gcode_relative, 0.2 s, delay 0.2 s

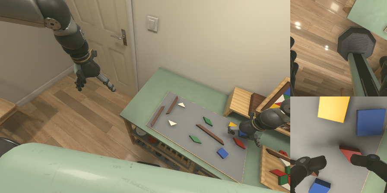R 417 -466 58, 0 0 -100, -20 -98 0, 33, tips 0 -26 129, 23 102 130, 0 24 131, -23 101 131. L 427 287 321, 0 0 -100, 0 -100 0, 126, tips 0 76 145, 23 -74 147, 0 -74 147, -23 -74 147. Base. Camera 126 11 731, 57 10 -82, 17 -99 0

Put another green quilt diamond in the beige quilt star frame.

T1 G91 G1 X22.7 Y39.6 Z-0.6 A0.5 B0.1 C8.3 S32.8
